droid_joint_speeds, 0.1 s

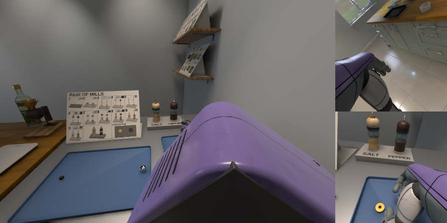R joints -33 30 74 121 53 -62 61, 207 -608 954, 45 10 -89, 21 -98 0, 20, tips 17 22 106, 17 72 108, 6 44 74, -10 41 66. L joints 13 66 65 113 81 -108 1, 328 498 1136, 0 0 -100, -100 0 0, 96, tips 15 12 123, 21 -106 124, 4 -106 125, -13 -107 122. Torso joints 436. Base. Head -73 24. Camera 111 -89 1354, 26 -88 -40, -96 -29 0

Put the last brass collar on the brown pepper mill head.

[0.05, 0.01, -0.09, -0.04, -0.07, 0.04, 0.01, 0.79, 0.000, 0.000, 0.000, -0.001, -0.013, -0.005, 0.000, 0.000, 0.000, 0.000, 0.000, 0.000, 0.00, 0.00, 0.00, 0.00, 0.00, 0.00, 0.00, 0.00, 0.000, 0.000, 0.000, 0.000, 0.000, 0.000, 0.000, 0.000, 0.000, 0.000, 0.000, 0.000, 0.000, 0.000, 0.000, 0.00, 0.00, 0.00]
